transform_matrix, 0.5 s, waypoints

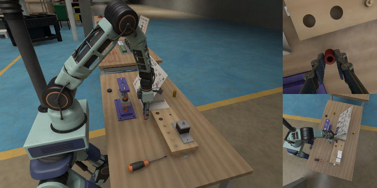R 426 147 67, 0 0 -100, -2 -100 0, 24. Base. Camera 194 -592 699, 22 82 -53, 96 -26 0
matrix: 1.000 -0.016 0.003 0.426 -0.016 -1.000 -0.002 0.147 0.003 0.002 -1.000 0.067; gripper: 0.024
base: 0.000 0.000 0.000

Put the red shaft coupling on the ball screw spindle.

matrix: 1.000 -0.016 0.000 0.407 -0.016 -1.000 -0.002 0.181 0.000 0.002 -1.000 0.245; gripper: 0.013
